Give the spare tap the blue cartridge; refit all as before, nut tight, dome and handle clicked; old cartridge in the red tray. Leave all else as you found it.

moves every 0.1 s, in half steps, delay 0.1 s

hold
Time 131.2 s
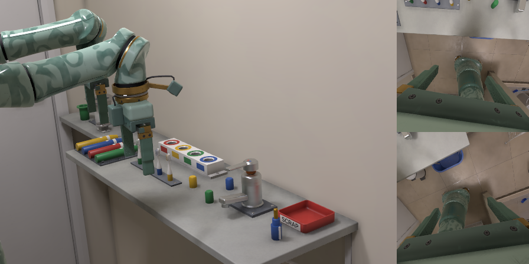C518 R462603527500600499540499408110e402548488 L430600612501600500539500408110e359547594

Le498500510
Le495500527
Le491500535
hold
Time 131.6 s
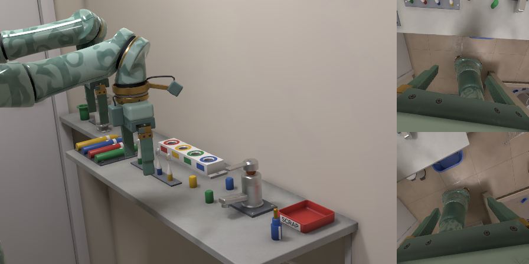C518 R462603527500600499540500408110e403548488 L430600612501600500539500408110e359547597

hold
hold
hold
B501499502
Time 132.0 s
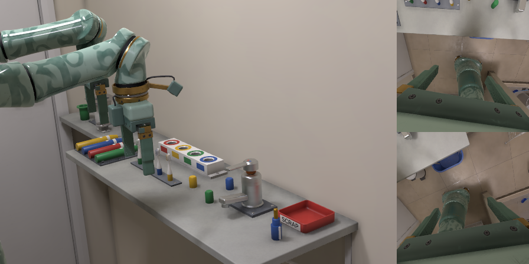C518 R462603527500600499540499408110e403548488 L430600612501600500539500408110e358547599

B505498505
B510496510
B514494515
B518492520
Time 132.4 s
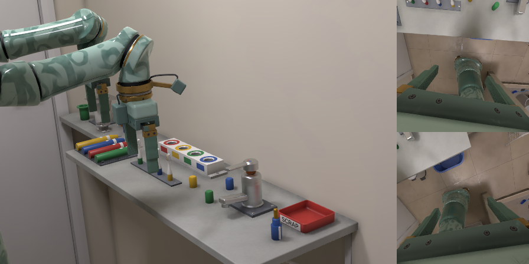C518 R465603529500600499541499409110e406548488 L431600613501600500541500409110e359547599

B522490524
B525489528
B527488530
B529487532
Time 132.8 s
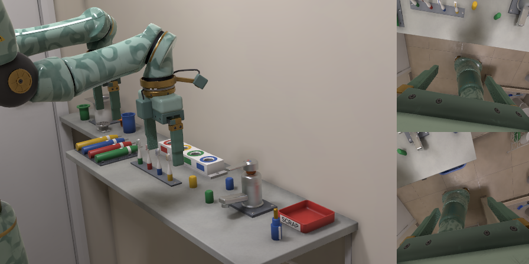C518 R476603537500600500548499412110e419548492 L436600618501600500548500412110e365547599

B531486534
B532486535
B532487534
B530487533
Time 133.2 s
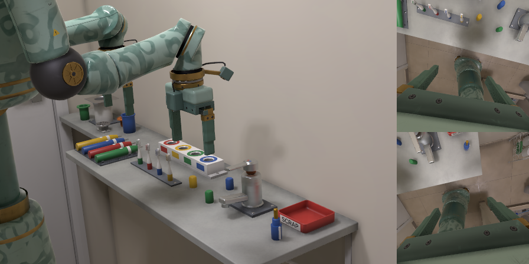C518 R490603549500600499557499418110e437548498 L442600626501600500557500418110e373547599

B528487532
B526488529
B524490526
B521491523
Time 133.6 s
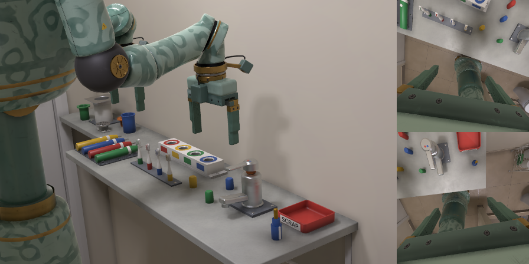C518 R502603562500600499564499423110e454548506 L447600633501600500564500423110e380547600

B517492519
R497498500 L497498500 B513494513
B508497508
hold
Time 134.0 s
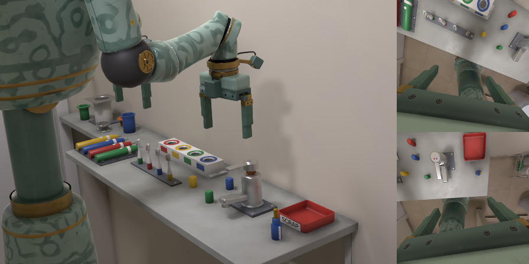C518 R508603569500600499568499427110e464548511 L449600638501600500568500427110e385547602

hold
hold
hold
hold
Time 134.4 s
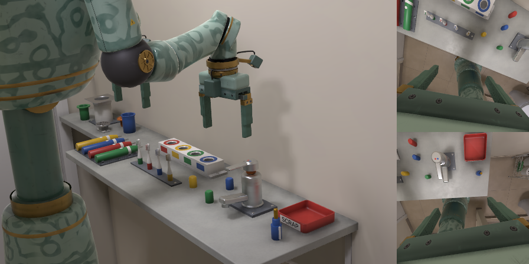C518 R507603569500600500568499427110e465548512 L448600638501600500568500427110e385547602

R497484514500504500492 L497478497
R487464528500508500476 L490452492499500501500
R478446544500512500500 L482430489
R476438551500512500500e492492548 L481424488e507500478
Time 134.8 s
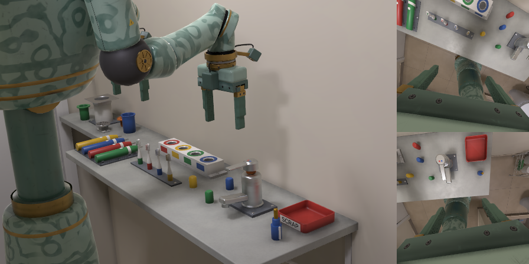C518 R506598573500600500565500424086e463547515 L448593637500600500568499427110e386547599

R486458535500508500500e505494526 L489448494e488500519
R498486513 L497480500501500501500e469500555
Le463494575
Le461488582
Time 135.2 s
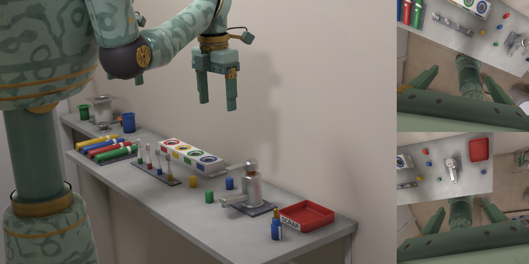C518 R503591580500600500561500421086e462546522 L446584636500600501568500427110e384547602

Le465480586
Le469474588
L500500500e475466588
R500498500500500500486 Le481460585
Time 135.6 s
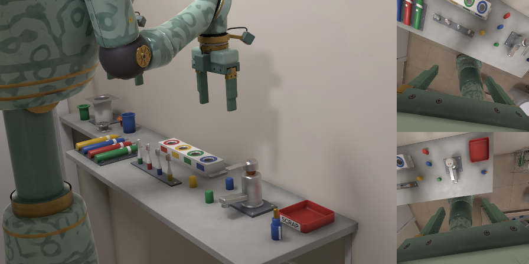C518 R503591580500600500561500421086e462546522 L446584636500600501568501427110e376543619

R494480517500504500500e504496510 L496488498e485460573
R484454539500510500494e512490527 L492472497e489470548
R481446544500512500500e514488533 L493472495
R484458533500510500500e512490525
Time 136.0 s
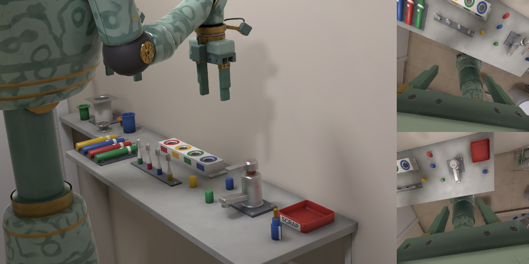C518 R501585585500600500558500418066e463545525 L445581635500600500568500427110e373536634

R492478518e507494513
hold
hold
hold
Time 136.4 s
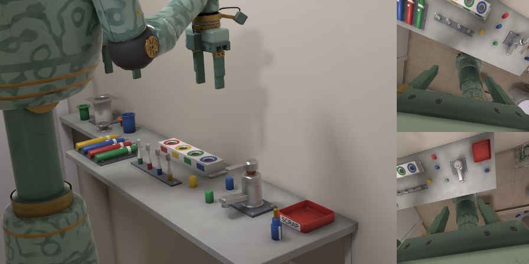C518 R500581588500600500555500416066e465544528 L445580635500600500568500427110e373535635

R499498499
R499502499 L499502501
R500510500e501512499 L500510500e498502515
R500522500e500524500 L500522500e499508525
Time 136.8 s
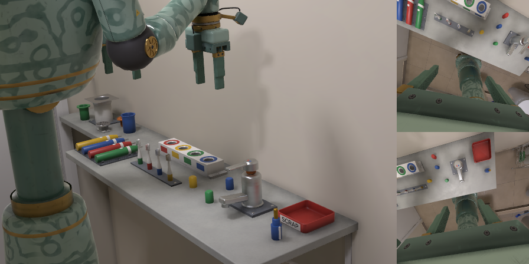C518 R500581588500600500555500416066e465544528 L445581635500600500568500427110e372535635

R500532500e499536501 L499532499e500518524
R500540500e499540499 L500540500e499526520
R500548500e503544494 L500548500e501530516
R499554499e505544493 L500552500e499532514
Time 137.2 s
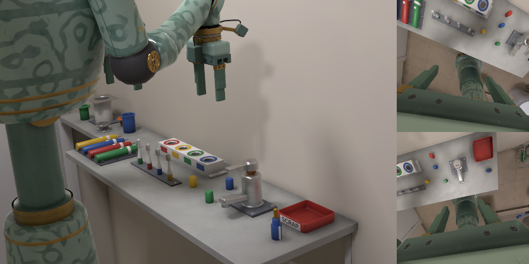C518 R500589588500600500555500416066e465551528 L445589635500600500568500427110e372539639

R499548499e502544496 L499546499e500534511
R500540500e500542500 L500540500e501534510
R500538500e500542500 L500540500e501534510
R500542500e500542500 L500542500e501534510
